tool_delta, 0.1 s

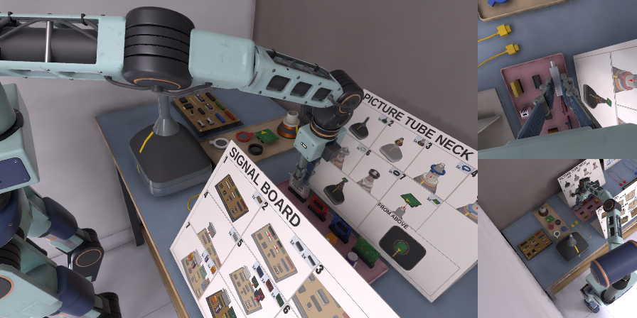R 200 549 589, -4 98 18, 83 -7 55, 15. Base. Camera 624, 4 64 76, 100 -6 0

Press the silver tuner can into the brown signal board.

R502500490500500500493
